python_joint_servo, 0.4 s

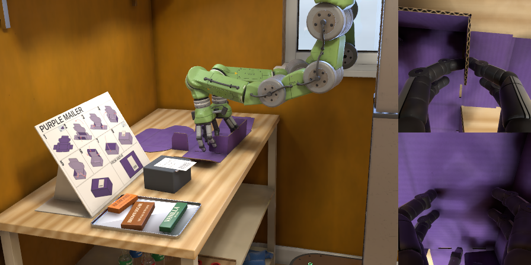R joints -20 -5 61 41 140 119 -20, 504 -45 18, 0 0 -100, -100 2 0, 81, tips 18 -49 147, 18 48 147, -18 46 147, -18 -51 147. L joints -13 4 51 44 128 140 49, 502 87 37, -18 0 -98, 1 100 0, 0, tips 18 8 144, 18 -5 137, -18 -33 147, -18 33 147. Torso joints 717. Base. Camera -42 1767 656, 31 -90 -31, -95 -32 -4
right.servo_j([-0.346, -0.094, 1.067, 0.709, 2.439, 2.076, -0.341])
right.gripper.move(0.081)
right.move_thumb(0.018, -0.049, 0.147)
right.move_index(0.018, 0.048, 0.147)
right.move_middle(-0.018, 0.046, 0.147)
right.move_ring(-0.018, -0.051, 0.147)
left.servo_j([-0.233, 0.077, 0.896, 0.760, 2.240, 2.450, 0.858])
left.gripper.move(0.000)
left.move_thumb(0.018, 0.008, 0.144)
left.move_index(0.018, -0.005, 0.137)
left.move_middle(-0.018, -0.033, 0.147)
left.move_ring(-0.018, 0.033, 0.147)
torso.move(0.717)
base.move(0.000, 0.000, 0.000)

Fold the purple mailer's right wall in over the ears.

right.servo_j([-0.352, -0.112, 1.050, 0.724, 2.449, 2.044, -0.321])
right.gripper.move(0.082)
right.move_index(0.018, 0.050, 0.147)
right.move_middle(-0.018, 0.055, 0.147)
right.move_ring(-0.018, -0.044, 0.147)
left.servo_j([-0.232, 0.095, 0.874, 0.762, 2.252, 2.430, 0.871])
left.move_thumb(0.018, 0.009, 0.144)
left.move_index(0.018, -0.007, 0.138)
left.move_middle(-0.018, -0.034, 0.147)
torso.move(0.716)
